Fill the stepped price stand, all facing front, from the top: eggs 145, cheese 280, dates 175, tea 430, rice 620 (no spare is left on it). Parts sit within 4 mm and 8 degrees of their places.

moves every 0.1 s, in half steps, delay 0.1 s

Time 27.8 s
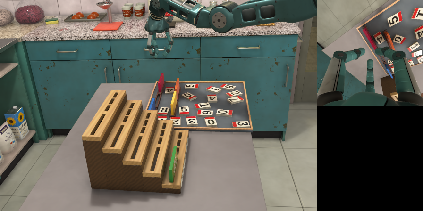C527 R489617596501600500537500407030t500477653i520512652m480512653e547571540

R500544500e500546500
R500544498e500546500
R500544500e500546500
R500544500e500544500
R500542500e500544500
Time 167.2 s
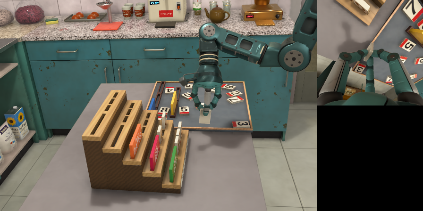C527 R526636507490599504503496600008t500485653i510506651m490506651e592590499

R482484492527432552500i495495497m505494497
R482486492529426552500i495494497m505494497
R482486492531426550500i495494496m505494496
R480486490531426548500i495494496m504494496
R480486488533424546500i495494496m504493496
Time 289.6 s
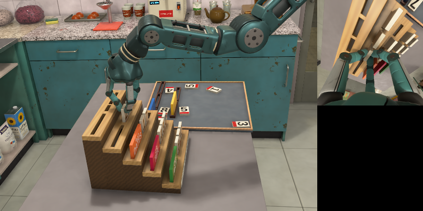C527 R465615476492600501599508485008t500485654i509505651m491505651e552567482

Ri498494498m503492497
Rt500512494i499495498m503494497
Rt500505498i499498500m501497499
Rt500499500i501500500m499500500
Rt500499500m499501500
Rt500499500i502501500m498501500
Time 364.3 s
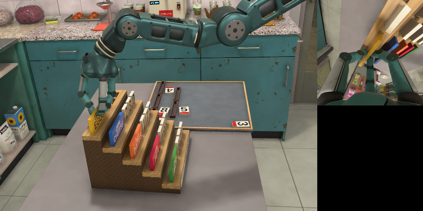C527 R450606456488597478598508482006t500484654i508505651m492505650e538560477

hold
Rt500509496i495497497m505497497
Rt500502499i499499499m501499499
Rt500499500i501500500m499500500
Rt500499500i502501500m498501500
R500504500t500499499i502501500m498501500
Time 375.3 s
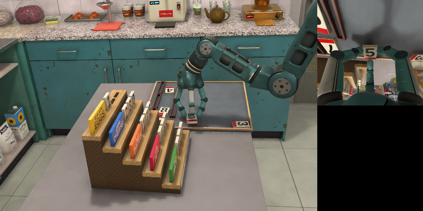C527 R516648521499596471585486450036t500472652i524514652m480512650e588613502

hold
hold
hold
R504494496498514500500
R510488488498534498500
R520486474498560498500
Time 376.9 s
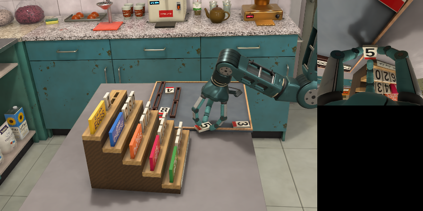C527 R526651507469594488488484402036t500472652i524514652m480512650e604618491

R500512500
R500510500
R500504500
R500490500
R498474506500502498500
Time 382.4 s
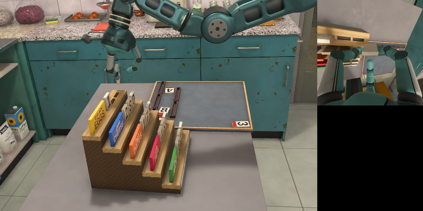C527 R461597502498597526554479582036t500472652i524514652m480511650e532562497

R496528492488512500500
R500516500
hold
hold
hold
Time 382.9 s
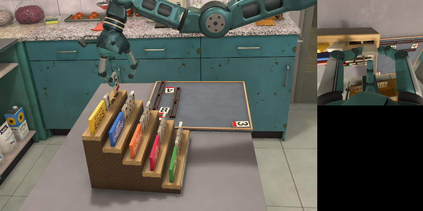C527 R459601498502599513564488576036t500472652i524514652m480511650e532561498

R500502500
R498504502
R494508502i496496498
R494508504
R496508502i496496498
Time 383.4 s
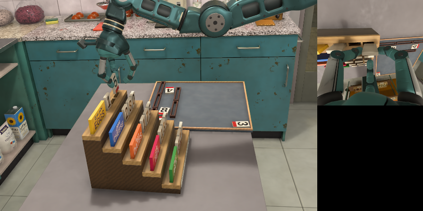C527 R458602498502599513563488576036t500472652i524514652m480511650e532560498

R498508502i496496498
R500508500i496496498
R500508498i496496498
R500506496i496496498
R500504496i496496499
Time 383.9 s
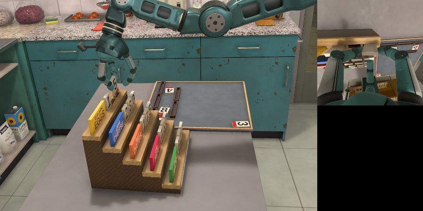C527 R458605498502599513564488576036t500472652i524514652m480511650e532560498

R500504496i496496499
R500504496i496496499
R502506500496500500500i496496498
R504508504490500502500i496496498
R504508508486500504500i496496498
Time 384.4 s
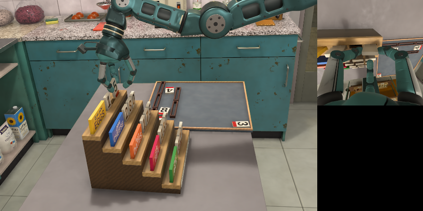C527 R458606497502599511563490577036t500472652i524514652m480511650e532561498

R504508508486500502500i496496498
R504508508488500502500i496496498
R502508506490500502500i496496498
R502506504i496496498
R500502502498500500500i496496499
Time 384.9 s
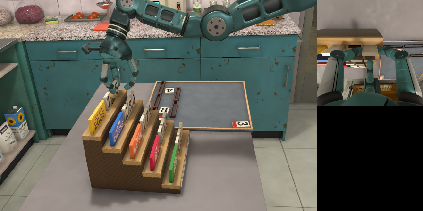C527 R459608499500600500564500577036t500472652i524514652m480511650e534564502

Ri497496499
Ri497496499
Ri496496498
Ri496496498
Rt500503499i497497499
Rt500501500i499499500
Rt500499500i501500500m499500500
Rt500499500i501501500m498501500
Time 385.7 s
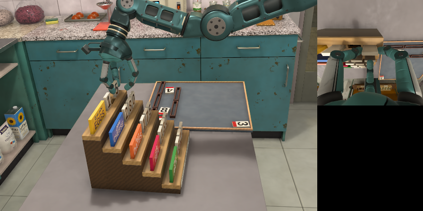C527 R459608499500600500564500577037t500471652i525514652m480511650e534564503

Rt500498500i502501500
Rm498501500
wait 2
Rm497502501
Rm496502501
Ri501500500m496502502
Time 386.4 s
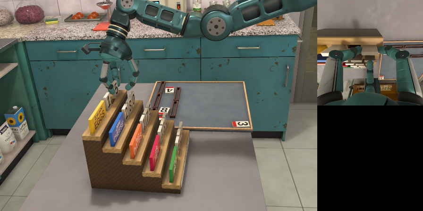C527 R459608499500600500564500577042t500469653i527515652m477513651e534564503

Rt500499500m497502501
hold
hold
hold
R500486500
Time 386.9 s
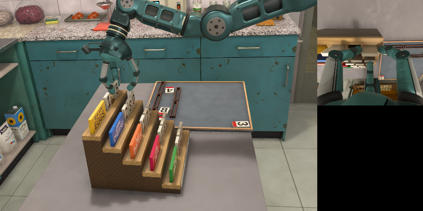C527 R459608499500600500564500577047t500468653i527516652m473516652e534564503

R500472500
R502464502
R504462510t500501500i499500500
R508466538498502504500
R513478568498504510500
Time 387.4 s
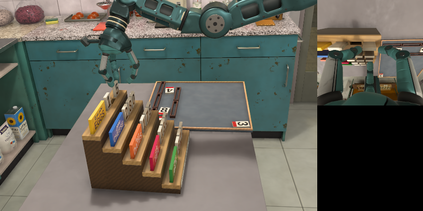C527 R459601500500600500564500577047t500468653i527516652m473516652e533562503

R525506594500508512500
R531532612500510512500
R534548616502510514500
R537554612504510516500
R539556609504510516500
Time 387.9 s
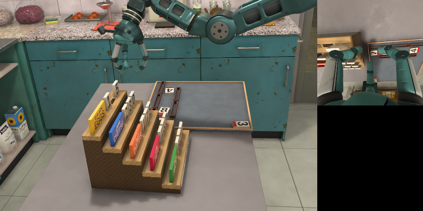C527 R465605526488599500569508572046t500469652i527515652m473516652e542573517

R539554609506512518500
R543556611508514518500
R545556609508514518500
R547554609508516520500
R547554607510516520500
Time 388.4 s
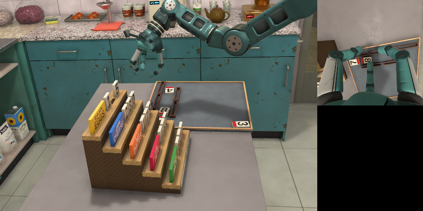C527 R477621559470595509575518564046t500469652i527515652m473516652e561589529

R549556605512518520500
R549558601512518520500i501500500
R549562593512520518500
R543564579512520514500
R529556546510512506500
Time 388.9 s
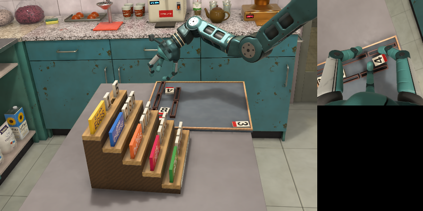C527 R489635585457587523581526553046t500469652i527516652m473516652e573595533

R514542518506506502500
R504522504
hold
hold
hold
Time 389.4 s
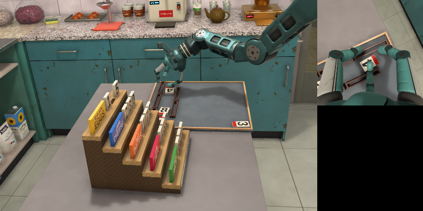C527 R493645592456585529583526549046t500469652i527516652m473516652e576597533

hold
R498500498
hold
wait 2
R500508498
R502516498
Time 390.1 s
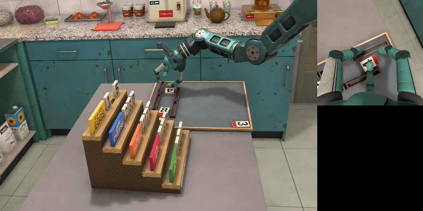C527 R493645592456585529583526549046t500469652i527516652m473516652e576597533

R502516498
R500512500
R500508500
R500504502
R502504512
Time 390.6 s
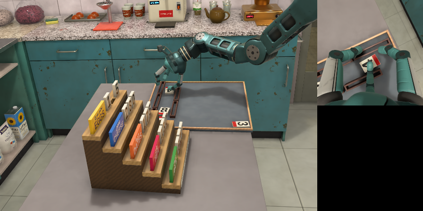C527 R493648591456585529583526549046t500469652i527516652m473515652e576597533

R502502526m499501501
R504502534
R506502538m498501502
R506502538
R508502536m497502502
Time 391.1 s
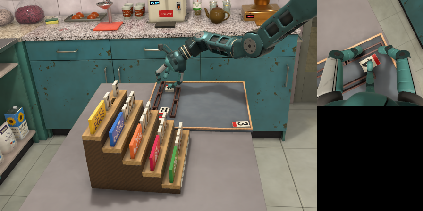C527 R494648598456585529583527549044t500469652i527516652m475515652e575592539

R516502526m496502501
R522502514m495503501
R530502504
R538502498
R540502495m495503501
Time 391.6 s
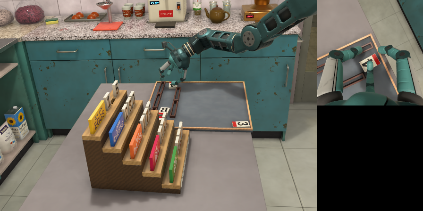C527 R499648604455585529583526549045t500469652i527516652m474515652e576589543

R540502497
R538504496m495503501
R538504494
R538504488m495503502
R538504484
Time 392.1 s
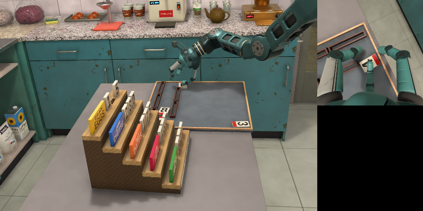C527 R510648603455584529583527549045t500469652i527516652m474515652e584597539

R538504482m494503502
R536504480
R534504480
R534504480
R532504480m493504502
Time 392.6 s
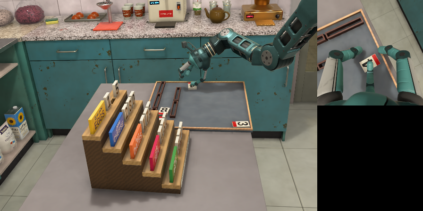C527 R519648599455584530583526549045t500469652i527516652m474515652e591604532

R528504482
R518502490
R506500496
R500494498
R500488498
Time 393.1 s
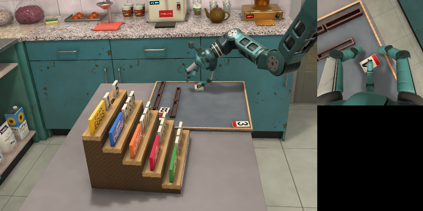C527 R525648596455584530583526549046t500469652i527516652m473516653e594607529

R500484498m496502500
R500482498m502499499
Rm505497499
Rm505497499
hold
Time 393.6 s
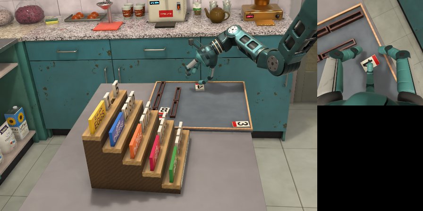C527 R525644596456585529583526549049t500469652i527516652m470518653e594607529

hold
R500496498508490496500
R500494496520478490500
R498494494536462482500
R498496492548446477500
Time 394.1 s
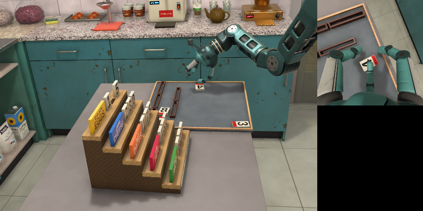C527 R525644596456584532579520557046t500469652i527516652m473516653e594607529

R498494492554436473500
R496496494554432471500
R496498496550430471500
R496498496548426471500
R498500498546424471500
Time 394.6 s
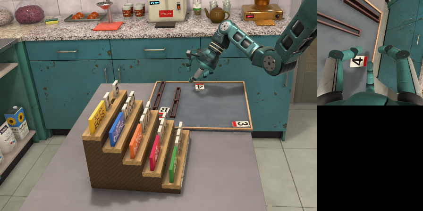C527 R524642594453576545531467589046t500469652i527516652m473516653e590606529

R498500500542424469500
R496498500538422468500
R496498500534420468500
R496500500530418466500
R498500500526418464500
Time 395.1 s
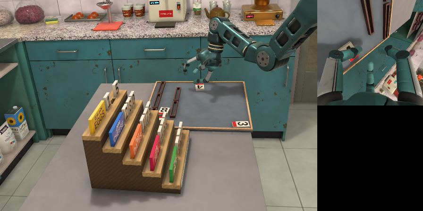C527 R524642594443575535456437563046t500469652i527516652m473516653e585602532

R500502496519418460500
R504504490511420454500
R508504484503422448500
R512502478497426444500
R516504472493432444500
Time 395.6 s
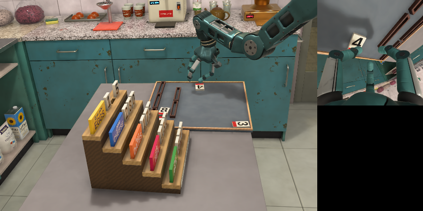C527 R525644591460592506408460499046t500469652i527516652m473516653e574593537

R518510468493440446500
R514522476494458464500
R508530486498480484500
R506524494500494496500
R502508500
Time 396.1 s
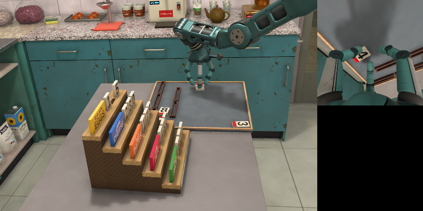C527 R530648584499600491410495457046t500469652i527516652m473516653e563584537

R500500502500500500500
hold
hold
R500510500
R500520500
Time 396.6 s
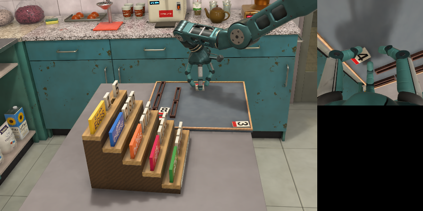C527 R530649584500600491410496456046t500469652i527516652m473516653e562584537

R500518502
R500514502
R500510500
R500506498t500503500i498499500m503498500
R500506498t500505500i496498500m504498500
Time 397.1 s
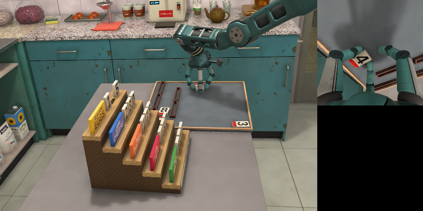C527 R530653585499600491410495456046t500469652i527516652m473516652e562582538

R500508498t500505500
Rt500501500i496498500m501500500
Rt500502499i498499499m503498499
Rt500504498i496498498m506497498
R502506498
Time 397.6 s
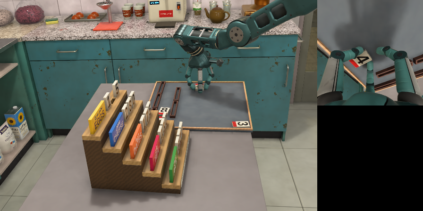C527 R530653585499600492410496456039t500472652i522513652m475515652e562582538

R502500498t500504499
R502492498
R502484498
R500480498
R500482500
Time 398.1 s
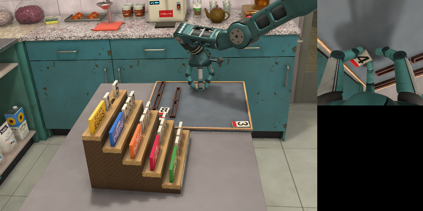C527 R530651585499600491410495456036t500472652i520512651m475514652e562583537

R500484500
hold
hold
hold
hold
R496496486502490500500
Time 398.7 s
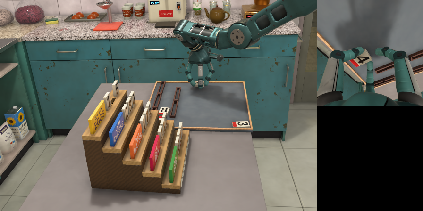C527 R530649585499600491410495456036t500472652i520512651m475514652e563584537

R490494470502474500500
R485496440502450502500
R479496414500430504500
R479498396500418504500
R479498388500412506500
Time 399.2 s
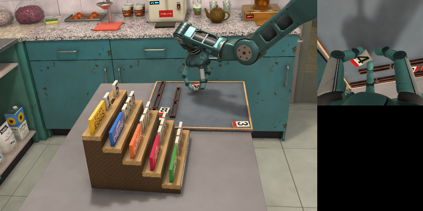C527 R527648572501600492431495428036t500472652i520512651m475514652e567596525

R484498384500408506500
R486496384500408504500
R488494384500408504500
R492492384502408504500
R496490382504408504500
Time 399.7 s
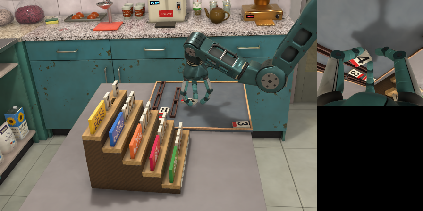C527 R522647541503600494511494401036t500472652i520512651m475514652e580611503

R498492382504412504500
R499506402502426504500
R501524426502444502500
R501532460500468500500
R500530486
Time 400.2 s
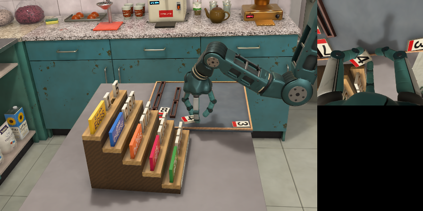C527 R522647513502600501576499434036t500472652i520512651m475514652e594616493

R500522500
R500516502
R500512500
R500512500
hold
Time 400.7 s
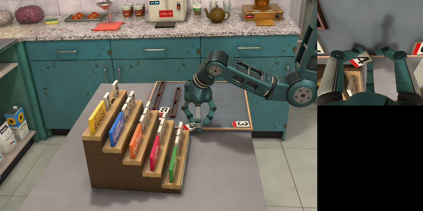C527 R522653511502600501578499438036t500472652i520512651m475514652e596617492

hold
R500492500
R500476504
R500464526502508496500
R499460556504516488500
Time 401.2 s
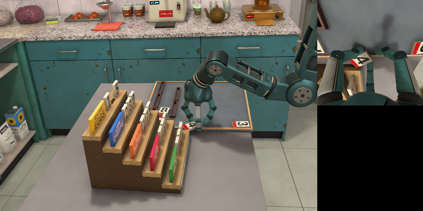C527 R522651511502600501578499438036t500472652i520512651m475514652e596616492

R497468592504526480500
R498482620502534474500
R500490632502536472500
R502492636502536472500
R506494634504536474500
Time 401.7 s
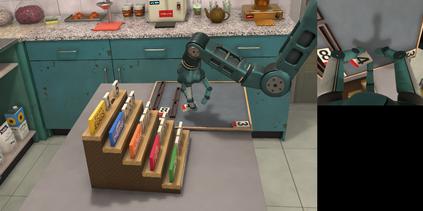C527 R522644537521598500559487420036t500472652i520512651m475514652e578610503

R506498628504532476500
R499512598502522484500
R491526566504514494500
R488528532
R488522508
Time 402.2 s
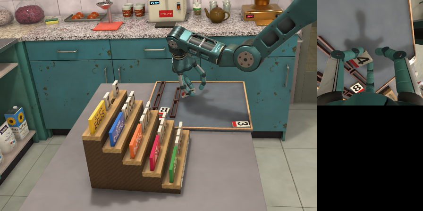C527 R523646567538592494534480408036t500472652i520512651m475514652e563596520

R490508500502500504500
R492496500502500510500
R492486500502498516500
R490482502504498522500
R486482502504500526500
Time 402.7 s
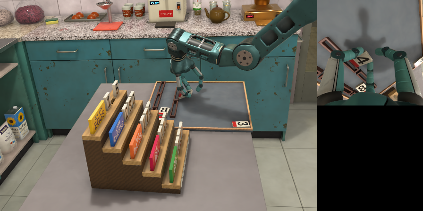C527 R520647568532595495535484408036t500472652i520512651m475514652e564596520

R482486502504500526500
R478492502504500526500
R478498504504500524500
R480502504502500520500
R484506502502500516500m503497499
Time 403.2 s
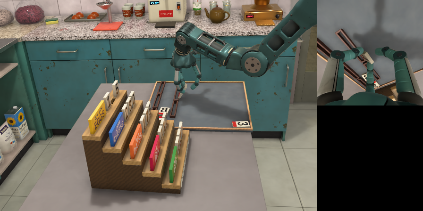C527 R514644569508600499537496407036t500472652i520512651m475514652e570602518

R490506500t500501500m501499500
R496504500t500499500m499500500
R498504500500500500500t500498500i501501500
Rt500498500i502501500m498501500
Rt500498500i503502500m498501500
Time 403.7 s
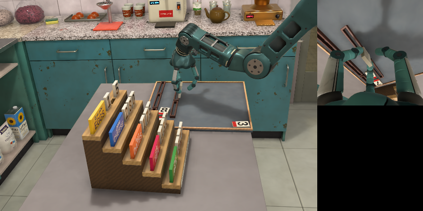C527 R512645569500600500537500407038t500471652i520512650m474515652e572603517

Rt500497500i504502500m497502500
Ri505503501m498501500
Ri504503501
Ri504502501
hold
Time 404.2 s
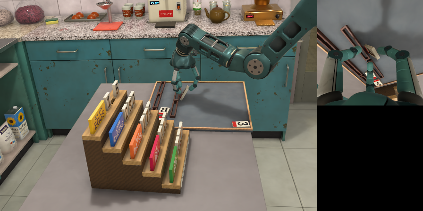C527 R512645569500600500537500407047t500467652i526515651m472516652e572603517

R494498502i502501501
R486494502
R484494502500506500500
R486496502500514500500
R494498500500532500500
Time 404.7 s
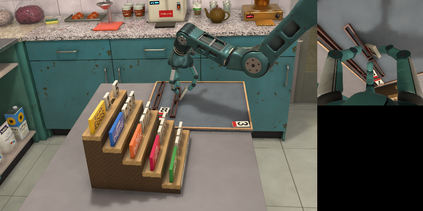C527 R510644570500600500536500407049t500467652i529517652m471516652e570601518

R502498500500554500500
R506500500500572500500
R506500498500582500500
R504500500500584500500
R504500500500580500500
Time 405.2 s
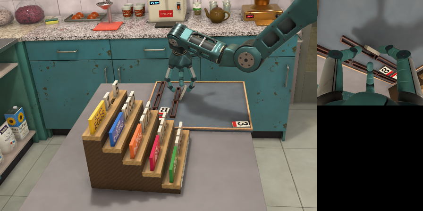C527 R510644569500600500483500402049t500467652i529517652m471516652e563596519

R502498500500560498500
R502498500500538498500
R502498500500520500500
hold
hold
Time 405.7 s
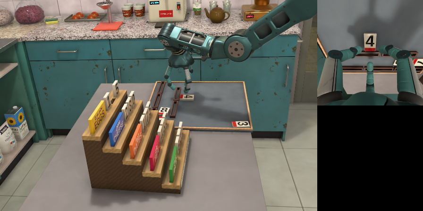C527 R511644569500600500438500421049t500467652i529517652m471516652e557589523

hold
hold
R500502500
hold
R500502500
hold
